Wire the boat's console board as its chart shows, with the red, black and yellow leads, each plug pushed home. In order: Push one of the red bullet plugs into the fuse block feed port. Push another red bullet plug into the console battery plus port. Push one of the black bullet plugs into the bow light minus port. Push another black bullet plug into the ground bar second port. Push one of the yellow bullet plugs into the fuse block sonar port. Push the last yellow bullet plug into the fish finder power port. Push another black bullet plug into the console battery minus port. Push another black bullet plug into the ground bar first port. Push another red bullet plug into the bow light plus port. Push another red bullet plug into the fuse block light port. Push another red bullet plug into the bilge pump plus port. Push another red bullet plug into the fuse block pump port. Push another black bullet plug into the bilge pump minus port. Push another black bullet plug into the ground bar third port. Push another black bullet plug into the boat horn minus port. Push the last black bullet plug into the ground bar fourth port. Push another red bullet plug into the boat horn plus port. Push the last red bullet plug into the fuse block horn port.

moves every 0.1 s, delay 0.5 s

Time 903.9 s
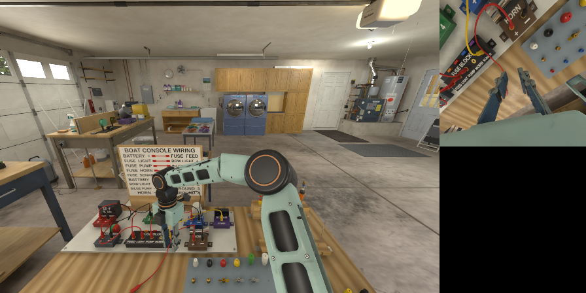C520 R453638362495599491588500452030e528542325

R494501495487508510500
R493501496487508511500
R493501496487507512500
R493502496488507512500
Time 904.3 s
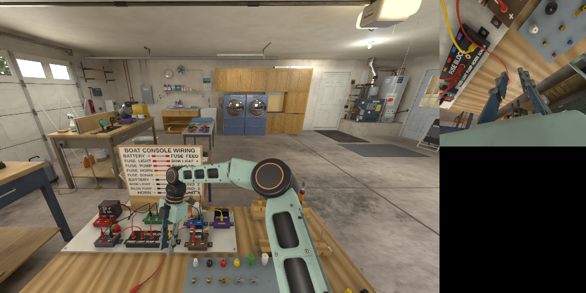C520 R450638359480594471582500442030e534551331

R491502494489507511500
R487506492491506509500
R483511489493505507500e507523507
R482517488496503505500
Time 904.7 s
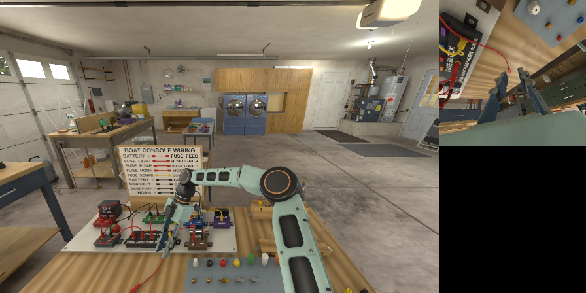C520 R447638358462582457575500433030e541559335

R483523489498502503500
R487524492
R493522496
R497516498500500500500
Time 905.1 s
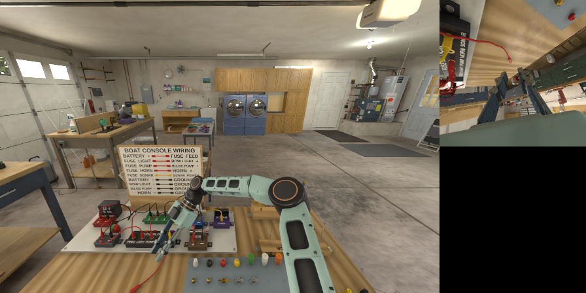C520 R443640355445566450567500426030e548569338

R499508500
R500504500
hold
hold
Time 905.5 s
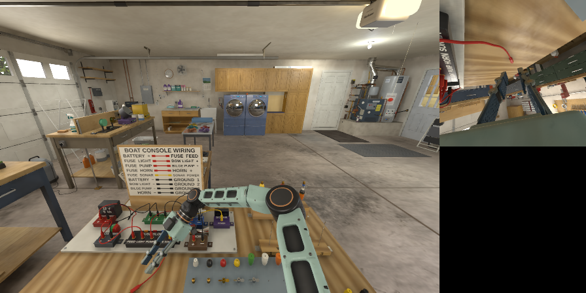C520 R436649351440561449565500424030e547577341

hold
R498501498500500500494
R495504494
R490509490
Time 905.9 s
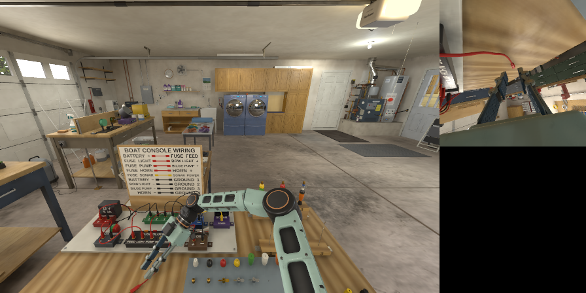C520 R435654350440561449565500424030e546579342

R487512488
R488513488
R491512490
R494511493e496508502
R496509496e499506501
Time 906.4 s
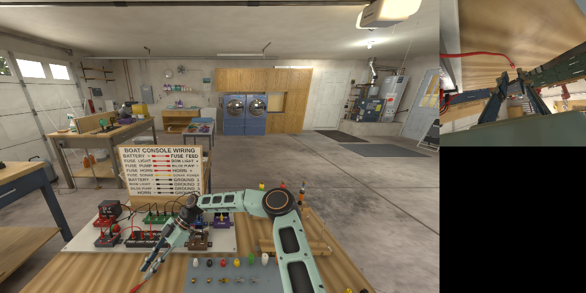C520 R434654349440561449565500424023e545580342

R498505499e499504501
Re500501500
hold
hold
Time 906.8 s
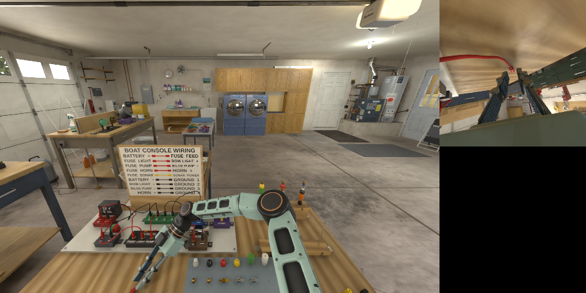C520 R429660344440561449565500424024e542582343

R500501500501500500490
R500501500501500500490
R500501501500500500477
R500501501
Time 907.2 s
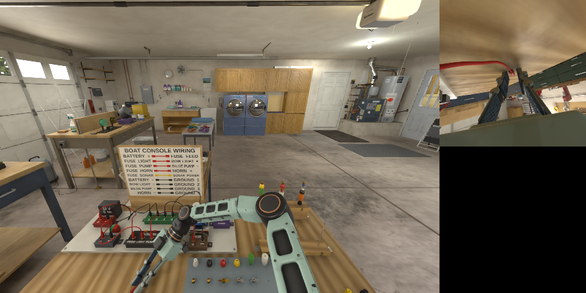C520 R427662343440561449565500424024e541584343

hold
hold
hold
hold
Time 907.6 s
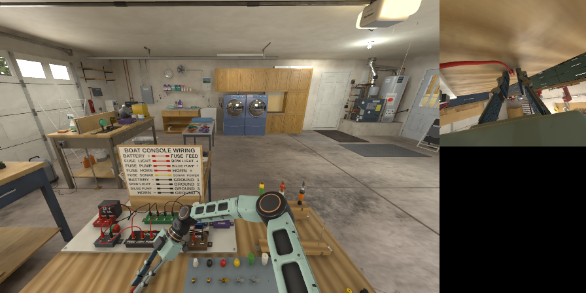C520 R428662343440562449565501424016e541584343

R500498500
R500493500500500499500
R500483500502499498500
R500475501504497496500
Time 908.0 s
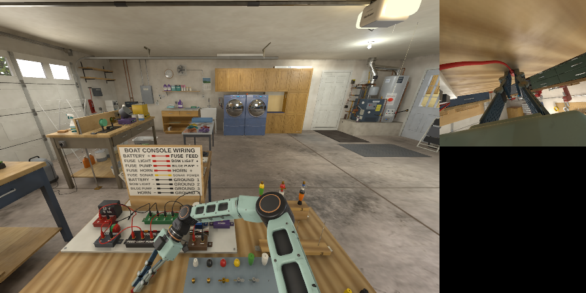C520 R428662343440561449565500424010e541584343

R500469502506495494500
R501467502508493491500e483467491
R501470503510492490500e478467489
R501475504511492489500
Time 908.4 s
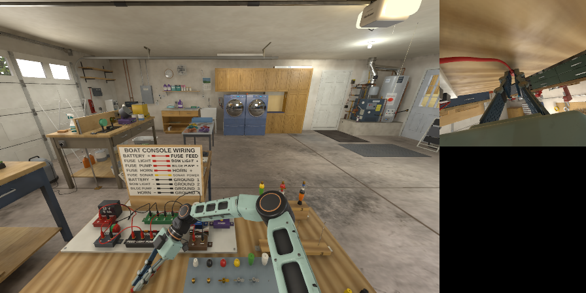C520 R428660343441562449565500424010e541583343

R501481504512491489500
R501484504513491490500
R501485505513491490500
R501484506513491490500
